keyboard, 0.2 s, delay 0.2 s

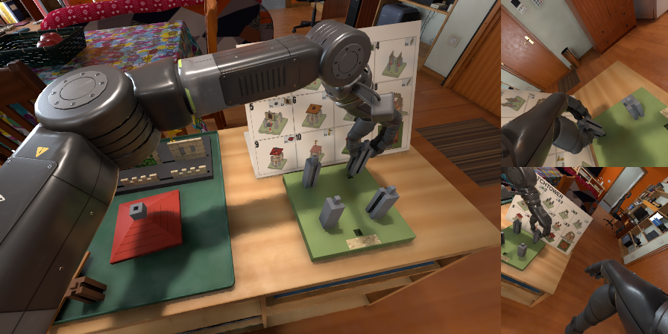R 469 113 101, 0 100 0, -5 0 100, 96, tips 15 -12 123, 21 106 124, 4 106 125, -13 107 122, -28 104 102. L 211 312 312, 0 100 0, -98 0 -19, 18, tips 15 -30 124, 24 -63 125, 5 -63 125, -10 -39 58, -22 -41 51. Base. Camera 420, -5 74 67, 100 6 0

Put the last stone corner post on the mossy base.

L> f5 x15
